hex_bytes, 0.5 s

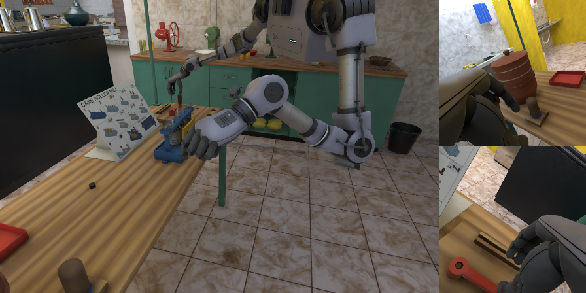R -266 503 1583, -3 100 -6, -96 -1 26, 34, tips 15 23 125, 23 71 125, 5 71 125, -13 72 122, -33 73 110. L -53 322 539, -41 91 4, 72 30 62, 20, tips 15 -22 124, 23 -70 126, 5 -44 74, -11 -40 66, -27 -38 60. Base. Camera 645, 0 48 88, 100 -1 0

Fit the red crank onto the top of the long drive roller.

7B980A81B8117EE80EA5A800800800800800800800800800800800800800800800800800800800800800C96800800800800800800800800800800800800800800800800800800
